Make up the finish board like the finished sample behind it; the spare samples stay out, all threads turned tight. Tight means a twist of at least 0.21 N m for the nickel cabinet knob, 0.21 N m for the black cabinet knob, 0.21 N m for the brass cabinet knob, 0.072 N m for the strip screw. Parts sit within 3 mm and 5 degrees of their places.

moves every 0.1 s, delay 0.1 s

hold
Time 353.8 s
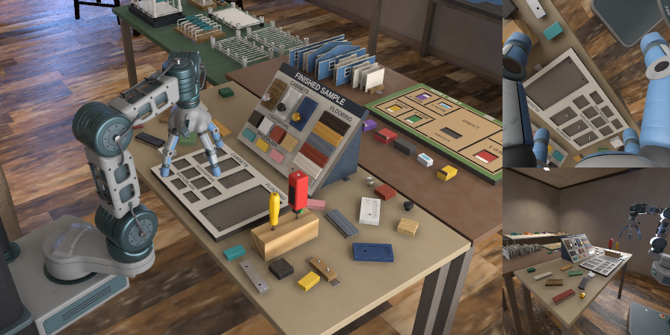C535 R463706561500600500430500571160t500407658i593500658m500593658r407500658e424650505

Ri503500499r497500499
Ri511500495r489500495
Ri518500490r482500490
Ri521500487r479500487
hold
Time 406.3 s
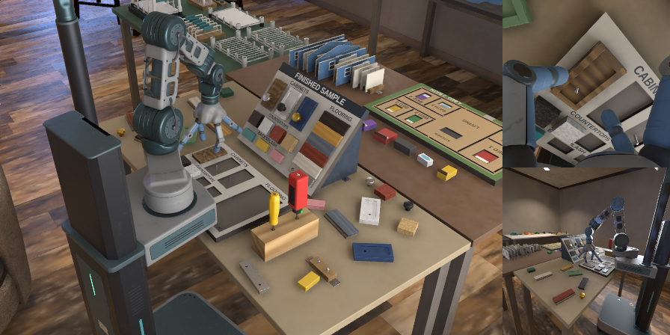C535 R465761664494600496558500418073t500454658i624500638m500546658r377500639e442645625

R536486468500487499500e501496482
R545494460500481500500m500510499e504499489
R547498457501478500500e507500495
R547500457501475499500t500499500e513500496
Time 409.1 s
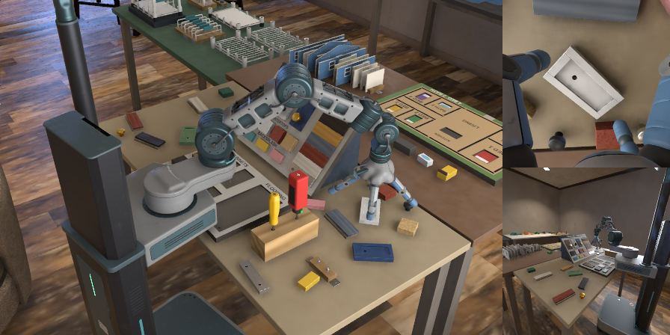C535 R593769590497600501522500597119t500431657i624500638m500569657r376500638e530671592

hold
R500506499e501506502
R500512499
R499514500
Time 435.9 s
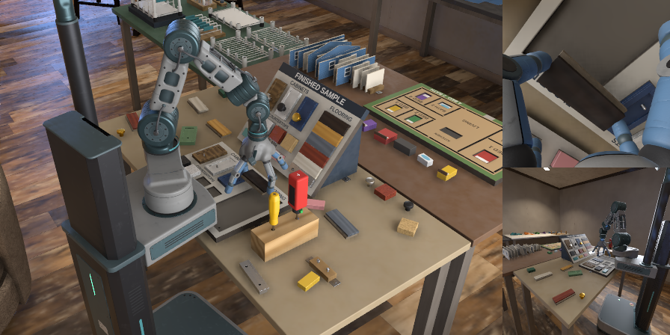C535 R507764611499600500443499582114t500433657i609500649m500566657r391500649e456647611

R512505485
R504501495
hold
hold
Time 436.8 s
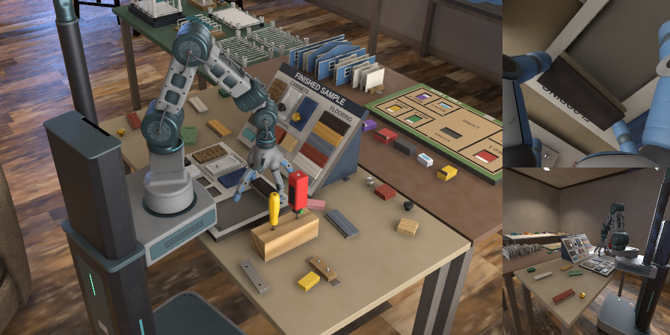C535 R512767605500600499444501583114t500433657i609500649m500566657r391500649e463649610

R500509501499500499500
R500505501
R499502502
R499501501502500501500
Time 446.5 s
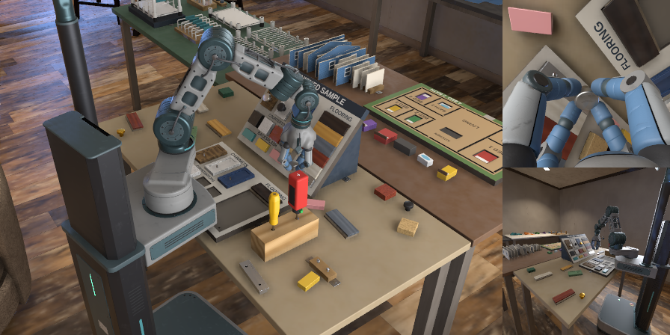C535 R532754621491599511431486571024t500478657i522500657m500522657r478500657e479652611

R448501532499461501500
R447502532500461501500
R446503532500462500500
R446505531500463500500
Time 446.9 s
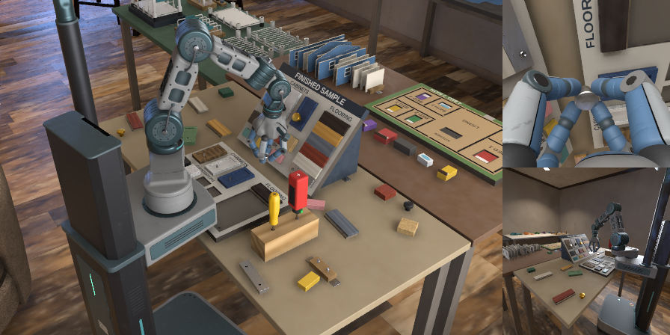C535 R509755634486599503404486523024t500478657i522500657m500522657r478500657e463649617

R445506532500464501500
R446506531500466501500
R446507531500468500500
R445508531500471500500
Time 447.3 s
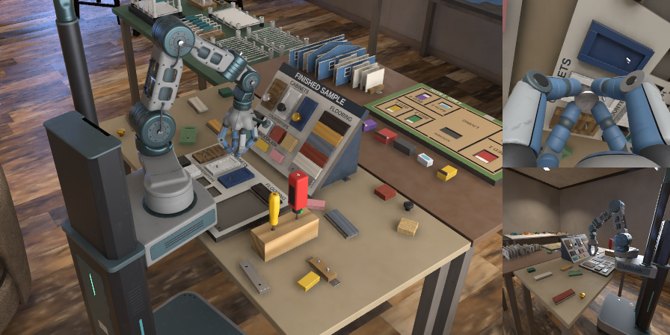C535 R486757648487599496405486471024t500478657i522500657m500522657r478500657e449647621

R445509531500474500500e472503508
R451510527500480501500
R461512521501487501500
R477510514501493500500
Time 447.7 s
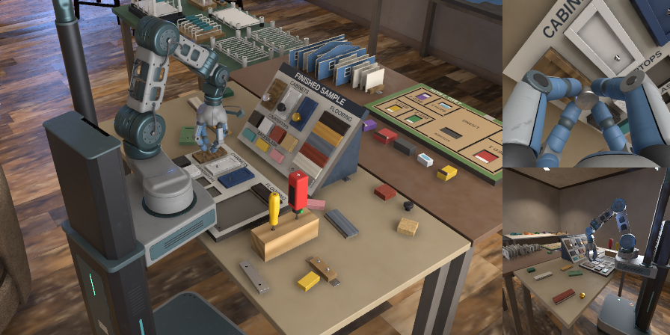C535 R463762660489599491421486441024t500478657i522500657m500522657r478500657e437648624

R491505506
hold
hold
hold
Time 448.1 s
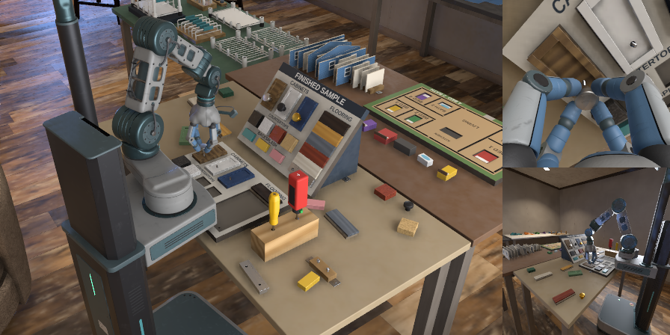C535 R459764662490599491423486437024t500478657i522500657m500522657r478500657e435649626

hold
R500502500
R501505500500500501500
R501506500
R501506500
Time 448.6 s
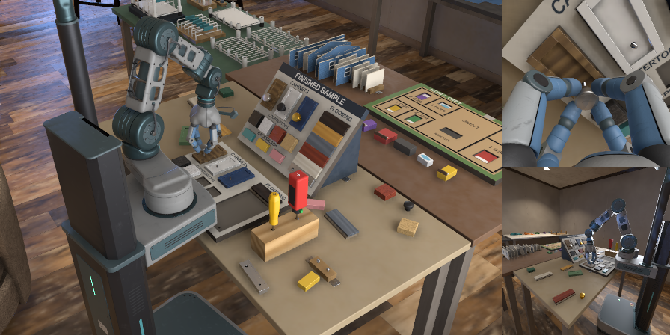C535 R460765662489599491423486438024t500478657i522500657m500522657r478500657e436649627

R500506500
R500506500
R500504500
hold
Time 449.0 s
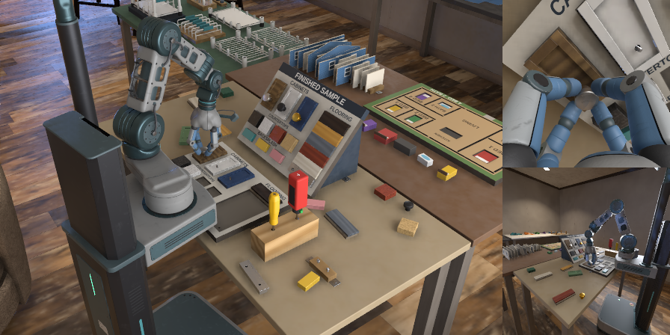C535 R460767662489599491423486438024t500478657i522500657m500522657r478500657e438650629

hold
Rt500506497i489500495m500490495r511500495
Rt500499500i499500500m500500501r499500500
R500500500t500498500i502500500m500502500r498500500
R499500500501500499500t500496500i504500500m500504500r496500500
R499500499505500494500
R498500498508501489500
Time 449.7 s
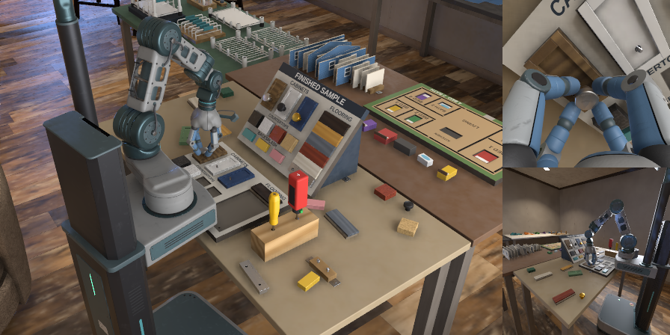C535 R460767662489599492423486438030t500476657i524500657m500524657r476500657e437650628

R498499498507500491500i502500500r498500500
Rt500499500i502500500m500502500r498500500
Rt500498500
hold
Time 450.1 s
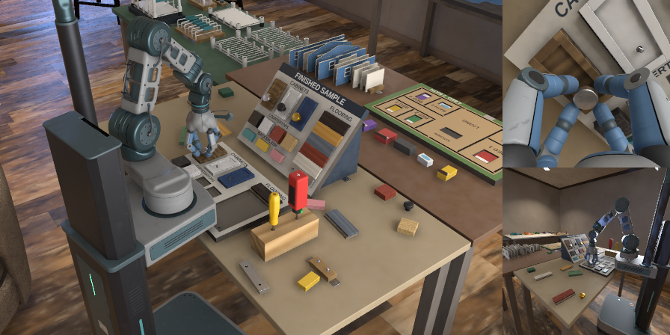C535 R459767662500600500422500437034t500473657i527500657m500526657r473500657e432648623

R500500499500501500500t500503501i496500501m500497501r504500501
R500500500500502500500
R500500500500507500500t500504500i496500500r505500500
R500500500500527500500t500505500i494500500m500495500r506500500
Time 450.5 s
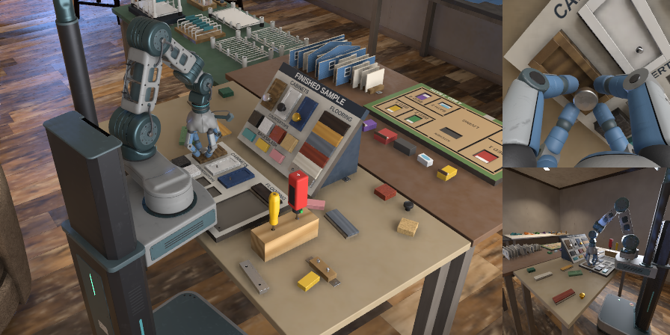C535 R460768662500600500421500438032t500474658i525500658m500526657r475500658e432648623

R500500500500548500500t500505500i494500500m500495500r506500500
R500500500499558500500t500500499i499500500m500497500r501500500
R500500499499561500500t500505497i491500495m500491496r510500495
R500501500500561500500t500510494i483500490m500484491r518500490e497504499
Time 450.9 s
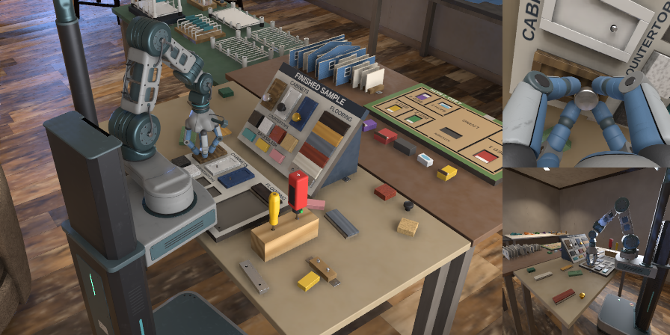C535 R460767662500600500400500492028t500477658i523500659m500524659r477500659e432648623

R500500500500561500500t500515493i478500488m500479488r524500487
R500499499500561500500t500513494
R500499500500561500500m500480490
R500499499500561500500
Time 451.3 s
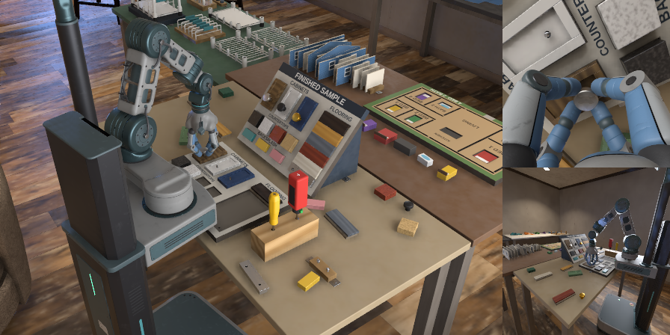C535 R459768662500600500432500573025t500478657i522500657m500522657r478500658e431649623

R500499499500561500500
R500499499500561500500
R500499499500560500500
R500499499500560500500e498501498
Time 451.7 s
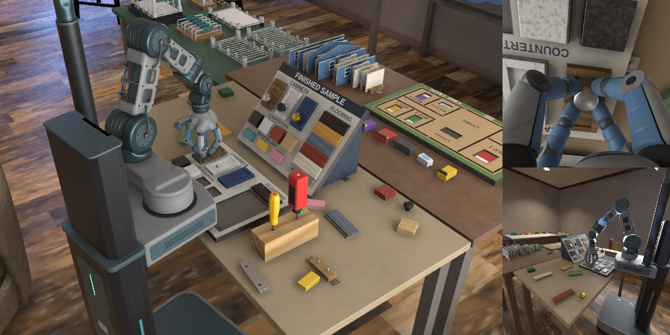C535 R459768662500600500515500599025t500478656i522500657m500522657r478500658e431649623

R500499499500561500500
R500499499500561500500
R500499499500561500500
R500498499500561500500
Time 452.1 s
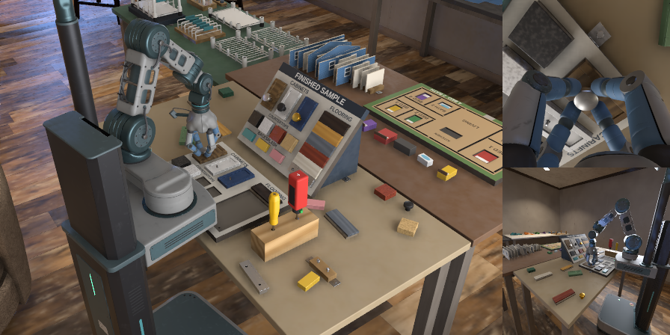C535 R460768662500600500586500550025t500478656i522500657m500522657r478500658e430649623

R500498499500561500500
R500498499500561500500e497502497
R500498499500561500500
R500498499500560500500
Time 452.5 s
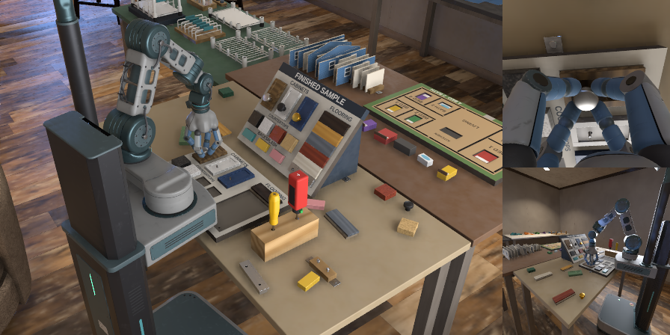C535 R460768662500600500593500464025t500478657i522500657m500522657r478500658e430650623

R500498500500560500500
R500498500500561500500
R500498500500561499500
R500498500500561499500
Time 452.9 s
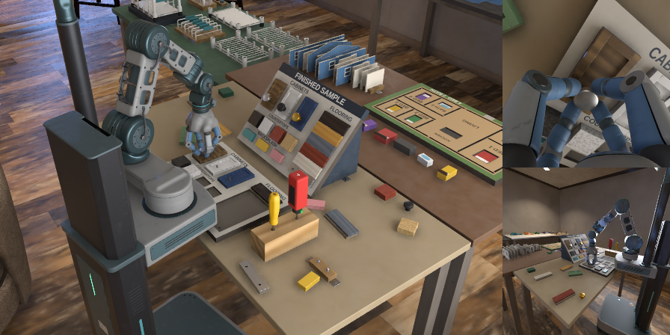C535 R460768662499600500530500405025t500478657i522500657m500522657r478500658e430650623

R500498500500557500500
R500498500500536500500
R500498500500513500500
hold
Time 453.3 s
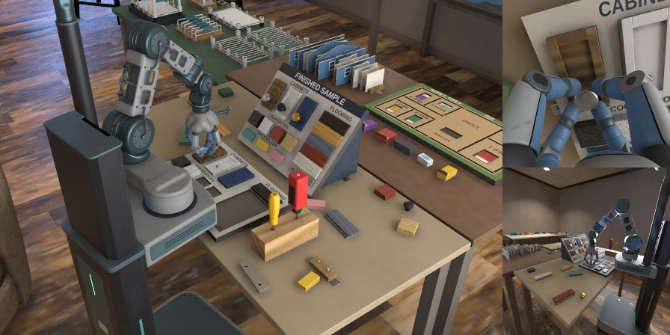C535 R460768662500600500457500410025t500478657i522500657m500522657r478500658e430650623

hold
R500498500500498500500t500506497i489500495m500490495r512500494
R500498500500493500500t500499500i501500500m500499500r501500500e497501497
R500498500500473500500t500498500i502500500m500502500r498500500
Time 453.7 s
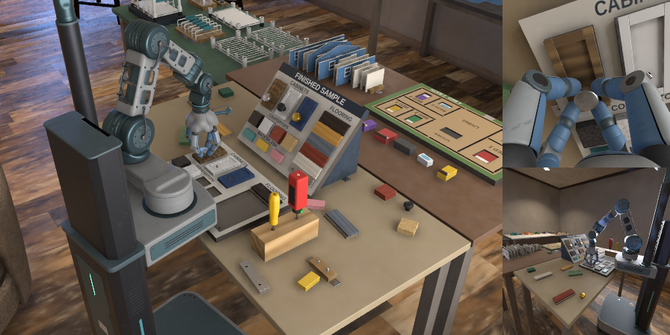C535 R460768662500600500456500410025t500478657i522500657m500522657r478500658e430650623

R500498500500452500500t500497500i503500500m500503500r497500500
R500499500500441500500
R500500500500439500500
R500500499500439500500t500501500e499500499
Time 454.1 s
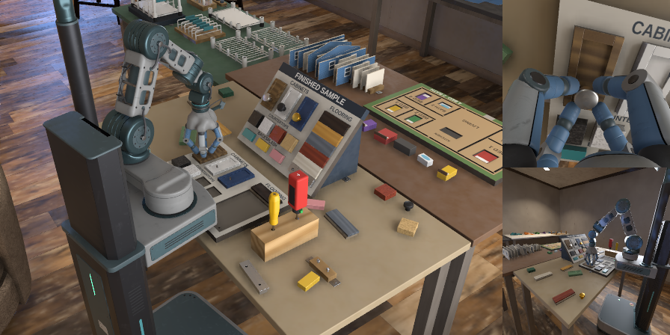C535 R460767662500600500514500401031t500475657i525500657m500525657r475500658e430650622

R500501499500439501500t500500501i501500500m500501500r498500500
R500500499500439501500t500499501
R501500500500440500500i501500500m500501500
R500500500500440500500i501500500m500501500
